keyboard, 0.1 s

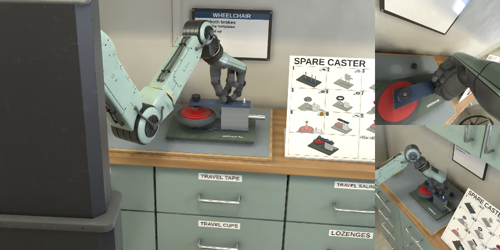R 113 750 1759, 0 100 1, 79 -1 62, 12, tips 7 39 146, 31 65 148, 5 75 151, -14 52 67. Base. Camera 1788, 0 43 90, 100 0 0

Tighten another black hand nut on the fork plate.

> x12 thumb -17 -19 4 index 2 4 2 middle -1 12 5
